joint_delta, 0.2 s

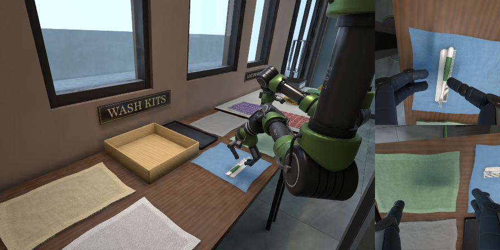R joints 13 -11 119 -39 -96 -111, 378 -360 153, 0 0 -100, 0 100 0, 126, tips 0 -75 146, 12 74 147, -12 74 147. L joints -56 -10 103 -34 -71 -120, 332 -45 65, 1 0 -100, 100 -3 1, 31, tips 0 25 130, 12 -24 131, -12 -23 130. Torso joints 738. Base. Camera 52 669 546, 58 -71 -41, -76 -64 4

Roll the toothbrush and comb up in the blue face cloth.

R500501499500500500500 L499492521507486491499t500500500i500500500m500501500
